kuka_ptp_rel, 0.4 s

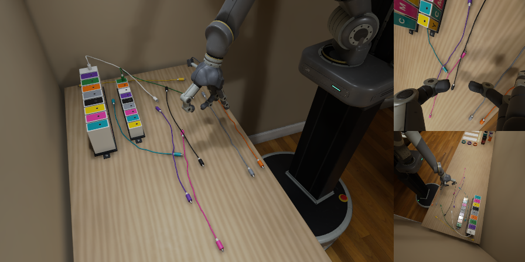R joints 27 25 4 128 35 14 106, 535 -158 140, 34 2 -94, -93 -17 -34, 37, tips 0 -31 158, 30 125 157, 0 29 160, -30 124 158. Torso joints 834. Base. Camera 929 532 813, -35 -62 -70, -87 50 0

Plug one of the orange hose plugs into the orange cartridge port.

PTP_REL {A1 -17.72, A2 -0.80, A3 -9.53, A4 4.66, A5 -3.68, A6 4.21, A7 21.68}
GRIP(36.4)
